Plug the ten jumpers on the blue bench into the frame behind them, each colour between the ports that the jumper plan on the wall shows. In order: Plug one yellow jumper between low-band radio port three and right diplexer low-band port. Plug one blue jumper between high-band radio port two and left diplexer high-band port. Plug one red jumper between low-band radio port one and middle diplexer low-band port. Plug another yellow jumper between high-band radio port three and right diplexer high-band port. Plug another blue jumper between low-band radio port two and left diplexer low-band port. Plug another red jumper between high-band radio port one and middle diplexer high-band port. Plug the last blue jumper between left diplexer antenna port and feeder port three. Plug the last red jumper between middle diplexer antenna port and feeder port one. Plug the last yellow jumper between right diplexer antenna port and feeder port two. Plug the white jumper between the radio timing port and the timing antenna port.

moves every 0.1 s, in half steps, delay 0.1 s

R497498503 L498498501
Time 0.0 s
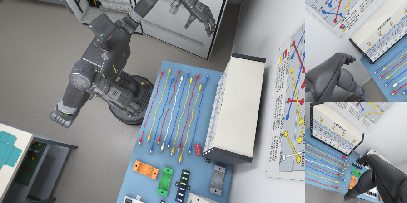C569 R453673315500600500590500456096t515488623i521606624m504606625r487607622l472604602e381682308 L532682405500600500410500544096t515512623i521394624m504394625r487393622l472396602e488679477

R497494503 L497494503
R495484504e509494495 L495484504e502494499
R494470505499500498500e513486494 L494470505499500498500e502482499
R494460505e510474497 L494458505e499470498
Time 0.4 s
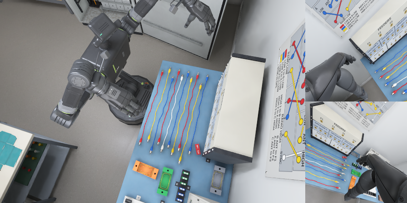C569 R453671315500600500590500456096t515488623i521606624m504606625r487607622l472604602e382682308 L531680405500600500410500544096t515512623i521394624m504394625r487393622l472396602e488678476

R495454504e510464499 L497452505e495464494
R498444504e511456504 L497444503e491456489
R500442503e512452508 L498442501e491454486
R500448503e505456506 L498448501e492456491
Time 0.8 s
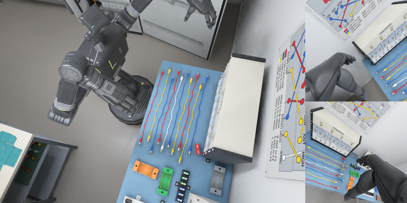C569 R452661315501600500590499456096t515488623i521606624m504606625r487607622l472604602e384675308 L530669405500600500410501544096t515512623i521394624m504394625r487393622l472396602e487671475

R498456501e501460502 L500458503e493460498
R500454503e500460503 L500456503e493458498
R500454503e501458504 L500454503e492458496
R500454503e503458503 L500454503e493458495
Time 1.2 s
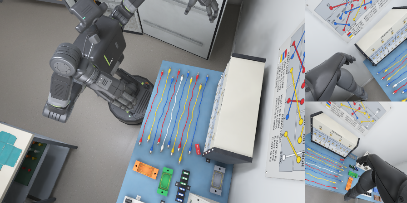C569 R452650315500600500590500456096t515488623i521606624m504606625r487607622l472604602e385663309 L531658405500600500410500544096t515512623i521394624m504394625r487393622l472396602e485659473

R500454503e503458503 L501456502e495458497
R501454502e501458502 L501454502e495456497
R501452502e503456503 L501454502e493456495
R501458502e501460502 L498458501e496458498
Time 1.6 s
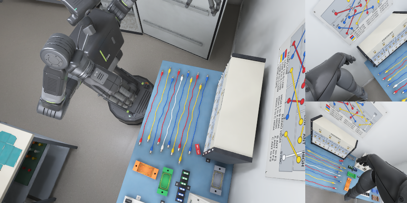C569 R452642315500600500590500456096t515488623i521606624m504606625r487607622l472604602e386656310 L531650405500600500410500544096t515512623i521394624m504394625r487393622l472396602e484652472

R500456503e501460502 L498456501e496458495
R500458503e503462500 L500458503e497460497
R500458503e504462502 L500460503e497462497
R501460502e504464502 L500460503e499462496
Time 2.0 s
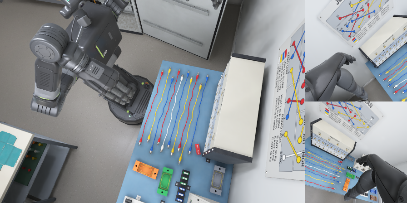C569 R453633315500600500590500456096t515488623i521606624m504606625r487607622l472604602e386647310 L531642405500600500410500544096t515512623i521394624m504394625r487393622l472396602e483643471

R500460503500500500500e506464500 L501460502e499462496
R498460501e506464498 L500462503e500462497
R498464501e505468496 L500466503500500500500e504466502
R500474503e502474493 L500474503e508472506
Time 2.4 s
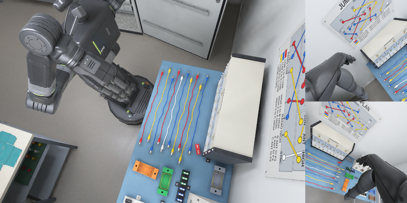C569 R453624314500600500590500456096t515488623i521606624m504606625r487607622l472604602e387638310 L532633405500600500410500544096t515512623i521394624m504394625r487393622l472396602e483634471

R500486503e502486493 L500486503e507484505
hold
hold
L495494504
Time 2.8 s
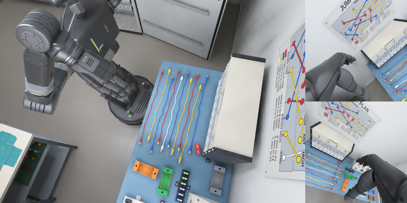C569 R453623314500600500590500456096t515488623i521606624m504606625r487607622l472604602e387637309 L532632404500600500410500544096t515512623i521394624m504394625r487393622l472396602e484632472

hold
hold
B502496502
B507487506
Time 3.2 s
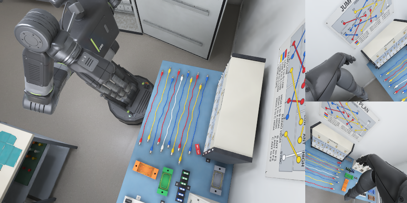C569 R453623315500600500590500456096t515488623i521606624m504606625r487607622l472604602e388637308 L532632405500600500410500544096t515512623i521394624m504394625r487393622l472396602e484632471

B513475512
B520464517
B525454522
B528449524
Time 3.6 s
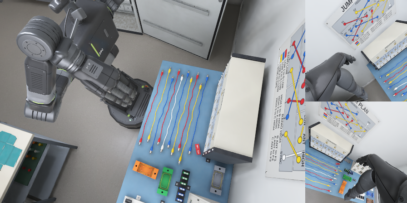C569 R459622303500600500592499460096t515488623i521606624m504606625r487607622l472604602e393637293 L533631396500600499408501540096t515512623i521394624m504394625r487393622l472396602e482632459

B530446526
B529448525
B527452523
B522460519
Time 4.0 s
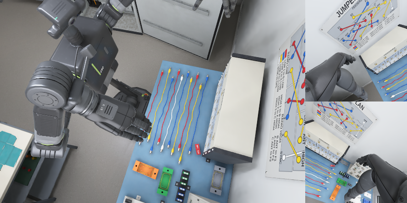C569 R469623282500600501594500466096t515488623i521606624m504606625r487607622l472604602e402637274 L536632380500600500406500534096t515512623i521394624m504394625r487393622l472396602e481632445

B516470515
B510481509
hold
hold
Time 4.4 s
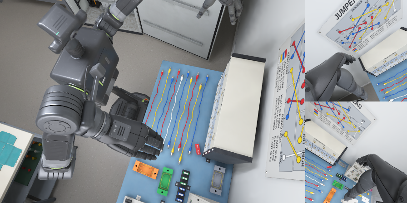C569 R475623272500600500595500470096t515488623i521606624m504606625r487607622l472604602e410636258 L539632373500600500405500530096t515512623i521394624m504394625r487393622l472396602e481632435

hold
hold
hold
hold
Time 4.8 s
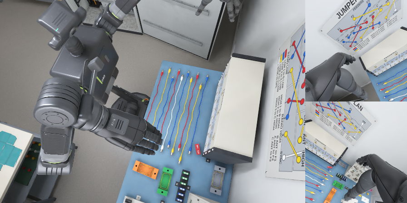C569 R474623275500600500595500470096t515488623i521606624m504606625r487607622l472604602e410637259 L538632376500600500405500530096t515512623i521394624m504394625r487393622l472396602e481632434

R499500494
hold
hold
hold
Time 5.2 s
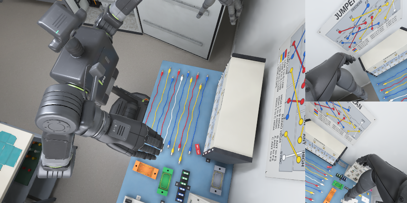C569 R474623273500600500595500470096t515488623i521606624m504606625r487607622l472604602e410637258 L539632374500600500405500530096t515512623i521394624m504394625r487393622l472396602e481632433

hold
E509512
E526536
E545562
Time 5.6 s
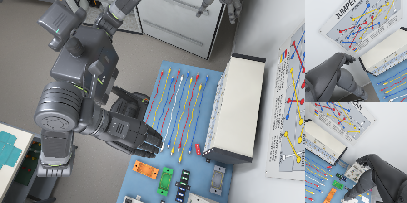C569 R474623274500600500595500470096t515488623i521606624m504606625r487607622l472604602e410637258 L539632374500600500405500530096t515512623i521394624m504394625r487393622l472396602e481632433

E554574
R497498504 E546563
L497498503
hold
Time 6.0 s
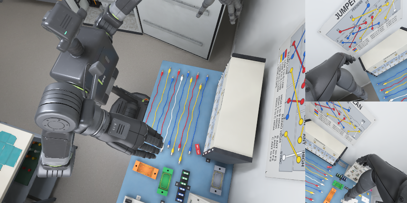C569 R474623274500600500595500470096t515488623i521606624m504606625r487607622l472604602e410637258 L538632374500600500405500530096t515512623i521394624m504394625r487393622l472396602e481632434

hold
hold
hold
hold
hold
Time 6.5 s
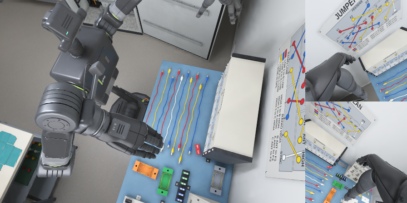C569 R474623273500600500595500470096t515488623i521606624m504606625r487607622l472604602e410637258 L539632374500600500405500530096t515512623i521394624m504394625r487393622l472396602e481632433

Lm500501500
Li498500500m500515500r500508501l500501501
Li496500500m500547485r500538496l502520507
Li495500500m501554465r502562471l505552498
Lm502539454r502551451l507561471
Li498500500m502516466r503523453l505538452
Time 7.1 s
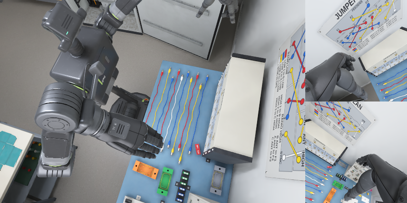C569 R474623273500600500595500470096t515488623i521606624m504606625r487607622l472604602e410637258 L539632374500600500405500530080t515512623i517394624m504441608r487437614l474423609e481632433

Lm501504484l502511465
Ll500499484
Lr500500498
Lr500500499
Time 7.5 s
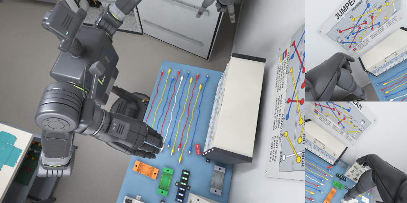C569 R474623273500600500595500470096t515488623i521606624m504606625r487607622l472604602e410637258 L539632374500600500405500530072t515512623i515395624m506456575r490460567l479461561e481632433

L499502496496502501500l500500499
L502508487492502502500
L504516473486504502500
L504522461480506504500
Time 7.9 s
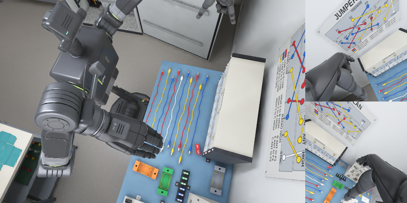C569 R474623273500600500595500470096t515488623i521606624m504606625r487607622l472604602e410637258 L539633373499600497405500531072t515512623i515394624m506456575r490460566l478461560e482633433

L506528452473508508500
L503532442466508511500
L498534434459508515500
L494532428454508519500e526546511
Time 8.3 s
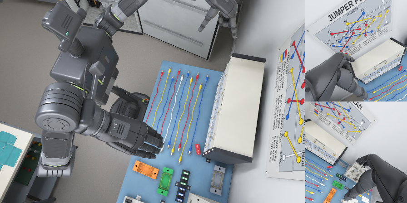C569 R474623273500600500595500470096t515488623i521606624m504606625r487607622l472604602e410637258 L540639360492597476407501536072t515512623i515394624m506456575r490460566l478461560e487641434

L489528424447508525500e526552511
L484522423440506529500e529562512
L480514431436504537500e530572514
L478504438430502545500e528578516
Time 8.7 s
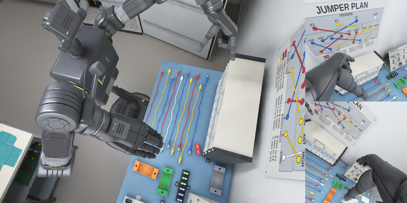C569 R474623273500600500595500470096t515488623i521606624m504606625r487607622l472604602e410637258 L537645342473577442409499541072t515512623i515394624m506456575r490460566l478461560e493653436

L480492450425500553500e525584519
L486482469424500560500e519588521
L492474488423498568500
L498474501424498577500
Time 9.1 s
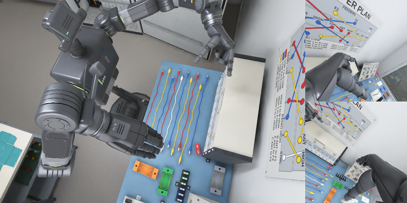C569 R474623273500600500595500470096t515488623i521606624m504606625r487607622l472604602e410637258 L533640331453522415412485545072t515512623i515394624m506456575r490460566l478461560e498671441

L501486508426498584500
L504500511428502592500
L511514522430504598500
L523528533434506603500
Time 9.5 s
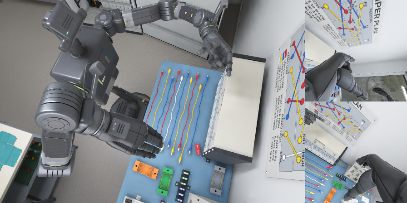C569 R474623274500600500595500470096t515488623i521606624m504606625r487607622l472604602e410637258 L534636332460458419425464556072t515512623i515394624m506456575r490460566l478461560e498686443

L533544544433506607500
L541564556434504609500
L543584564436502608500
L541606569436500608500
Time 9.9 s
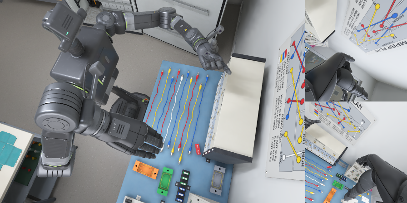C569 R474623273500600500595500470096t515488623i521606624m504606625r487607622l472604602e410637258 L543643342510412453462453579072t515512623i515394624m506456575r490460566l478461560e494704447

L534624569437498606500e459584517
L524640570438494603500e456576520
L513646575443488598500e453568523
L506648584447480590500e452562526
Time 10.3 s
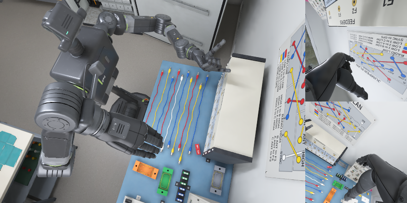C569 R474623274500600500595500470096t515488623i521606624m504606625r487607622l472604602e410637258 L553670357575434491491476597072t515512623i515394624m506456575r490460566l478461560e486721452

L498638593453472578500e450552528
L486636597460466571500e451544530
L473624594464464564500e452538528
L461618590469464560500e454534527
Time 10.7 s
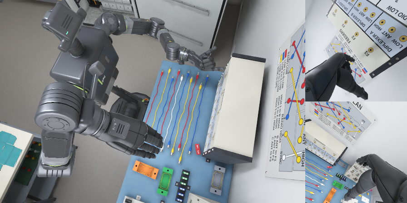C569 R474623274500600500595500470096t515488623i521606624m504606625r487607622l472604602e410637258 L553706379597496524477504597072t515512623i515394624m506456575r490460566l478461560e473734460

L453608584473464555500e455528525
L448598575475466548500e457522524
L446584567480466542500e461520523
L444572562484470536500e466516517
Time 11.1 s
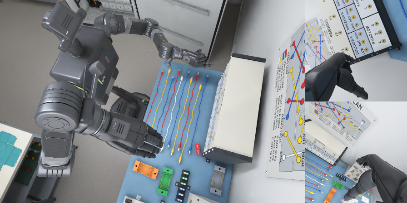C569 R474623274500600500595500470096t515488623i521606624m504606625r487607622l472604602e410637258 L542730397582538542451509587072t515512623i515394624m506456575r490460566l478461560e464739466

L446558555487472531500e469512516
L451548545489476526500e475510512
L459538536493480523500e480506509
L467528529497484518500e485504507
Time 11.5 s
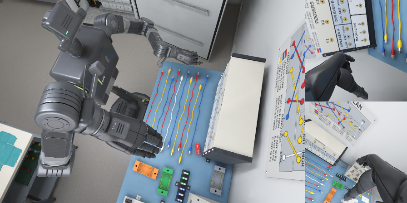C569 R474623274500600500595500470096t515488623i521606624m504606625r487607622l472604602e410637258 L530744408563559551435504576072t515512623i515394624m506456575r490460566l478461560e458741470

L475518520497488511500e491502505
L483512512498492507500
hold
L499500503
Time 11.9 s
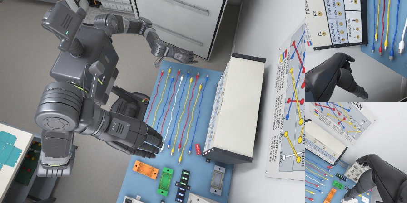C569 R474623274500600500595500470096t515488623i521606624m504606625r487607622l472604602e410637258 L525748412554564554429500570072t515512623i515394624m506456575r490460566l478461560e456741471

hold
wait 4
L498496501
hold
hold
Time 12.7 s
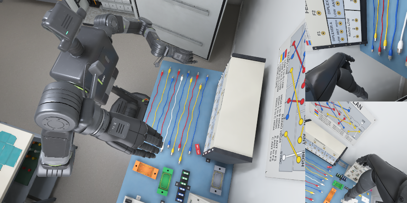C569 R474623274500600500595500470096t515488623i521606624m504606625r487607622l472604602e410637258 L525747412554564555429500570072t515512623i515394624m506456575r490460566l478461560e456741471

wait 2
Ri499500500m500490500r500497501
Ri497500500m500466493r500476499l501488505
Ri495500500m501446471r501442481l505457504
Ri495500500m502453457r502442455l507438480
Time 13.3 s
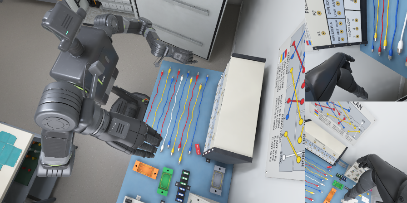C569 R474623274500600500595500470084t515488623i518605624m505568615r487574619l474585609e410637258 L525747412554564555429500570072t515512623i515394624m506456575r490460566l478461560e456741471

Rm501476463r503466451l505453456
Rm501493482l502481459
Rm501498493l500499478
Rm500500495r500500494l501500494
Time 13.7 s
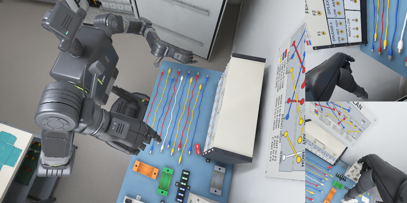C569 R474623274500600500595500470072t515488623i515605624m506544579r490540571l478538565e410637258 L525747412554564555429500570072t515512623i515394624m506456575r490460566l478461560e456741471

Rm500500496l501501497
Rr500500498l501500498
R501500502r500500499
R505504503504498499500l500500499
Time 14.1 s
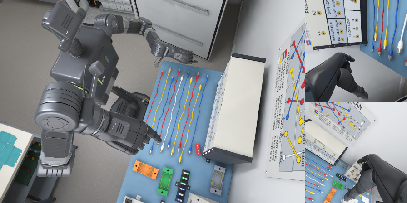C569 R474623274500600500595500470072t515488623i515605624m506544574r490540566l479539560e410637258 L525747412554564555429500570072t515512623i515394624m506456575r490460566l478461560e456741471

R514510506508498498500
R522516510509496495500
R530522514513496494500
R535528518517494493500
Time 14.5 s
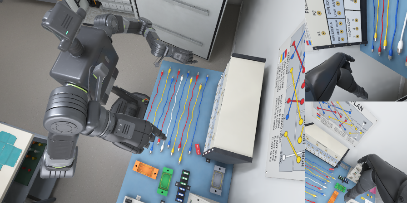C569 R479626276503600507596499472072t515488623i515605624m506543574r490540566l479539559e412640257 L525747412554564555429500570072t515512623i515394624m506456575r490460566l478461560e456741471

R541534523523494493500
R544540526527492492500
R545542530531492490500e506540479
R545544536537494490500e504544478
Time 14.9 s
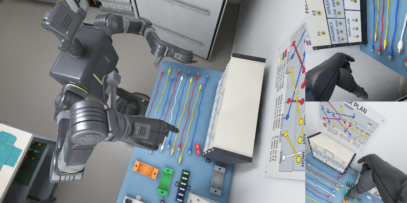C569 R487633281507597522597498476072t515488623i515605624m506543574r490540566l479539559e414645254 L525748412554564554429500570072t515512623i515394624m506456575r490460566l478461560e456741471

R544546541544494492500e504550478
R542548546550496493500
R538546547553498494500
R532544547560498496500
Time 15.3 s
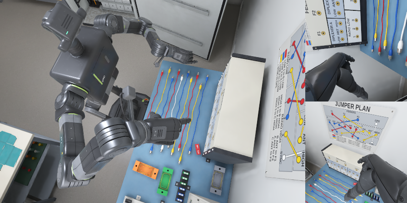C569 R498644292511582556598501480072t515488623i515605624m506543574r490540566l479539559e415659249 L525748412554564555429500570072t515512623i515394624m506456575r490460566l478461560e456741471

R527538546565500498500
R521532541570504501500
R515528535575506506500
R510524526578508509500
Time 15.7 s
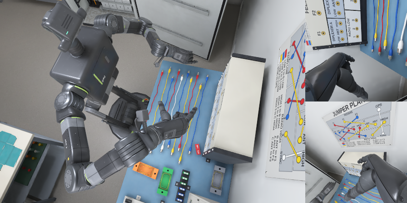C569 R503650302512545589597512481072t515488623i515605624m506543574r490540566l479539559e413674244 L525748412554564554429500570072t515512623i515394624m506456575r490460566l478461560e456741471

R508520512581510512500
R506518500586514515500
R504518486588516520500
R504522473589518524500
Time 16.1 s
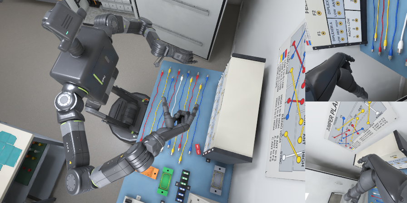C569 R505653303520488597593534486072t515488623i515605624m506543574r490540566l479539559e405688241 L525748412554564554429500570072t515512623i515394624m506456575r490460566l478461560e456741471

R509514474586518521500
R513494489584516513500
R515474500580514506500
R512474498581512504500
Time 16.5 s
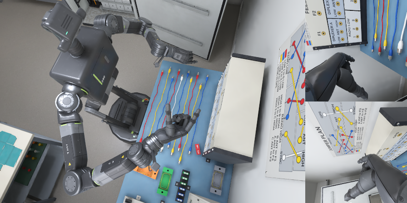C569 R508651298532443575588548499072t515488623i515605624m506543574r490540566l479539559e400695241 L525747412554564555429500570072t515512623i515394624m506456575r490460566l478461560e456741471

R507482487583510503500
R499490477585510504500e512546513
R494500466583508505500e508536512
R485508459585508503500e506538513
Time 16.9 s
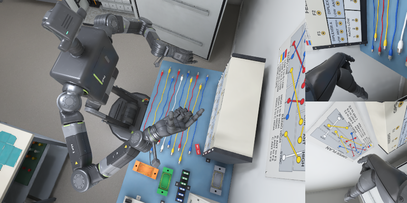C569 R509647293539412528587545521072t515488623i515605624m506543574r490540566l479539559e403704243 L525748412554564555429500570072t515512623i515394624m506456575r490460566l478461560e456741471

R481522454584508501500e505544515
R477534453584508501500e503544516
R472542452582508499500e501542516
R470552453577508499500e501540516
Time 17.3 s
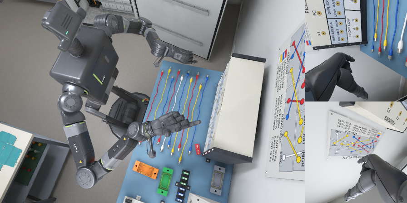C569 R505653281540413471588528540072t515488623i515605624m506543574r490540566l479539559e404712246 L525747412554564554429500570072t515512623i515394624m506456575r490460566l478461560e456741471

R469562455577510499500e498540515
R479592460585504504500e498544521
R488624470595498510500e496550527
R492644482597500514500e496552528
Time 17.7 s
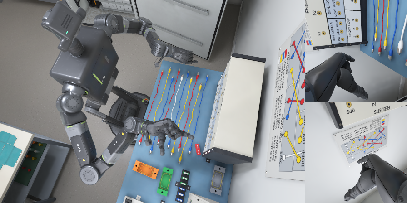C569 R500671270540446426589504546072t515488623i515605624m506543574r490540566l479539559e403720250 L525747412554564554429500570072t515512623i515394624m506456575r490460566l478461560e456741471

R493662492594502519500e490550528
R493676498589504524500e481548527
R481666500578508528500
R466644498565514528500
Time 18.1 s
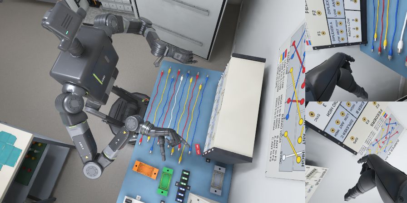C569 R498713268541516410591487539072t515488623i515605624m506543574r490540566l479539559e399733256 L525748412554564554429500570072t515512623i515394624m506456575r490460566l478461560e456741471

R455618497552516525500
R452600501541516525500
R455582504534516523500
R460570506529514520500
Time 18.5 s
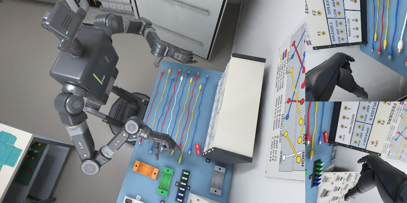C569 R488737268525550417597493525072t515488623i515605624m506543574r490540566l479539559e393738260 L525747412554564554429500570072t515512623i515394624m506456575r490460566l478461560e456741471

R464556507524512516500
R470542505519510513500
R478526505513508508500
R488514502
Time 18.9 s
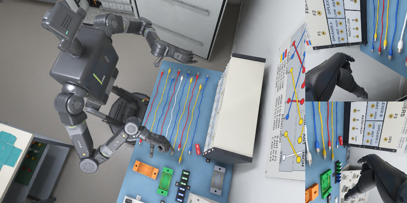C569 R481746269514563424598499518072t515488623i515605624m506543574r490540566l479539559e390740261 L525747412554564555429500570072t515512623i515394624m506456575r490460566l478461560e456741471

hold
R500500500501500502500
hold
hold
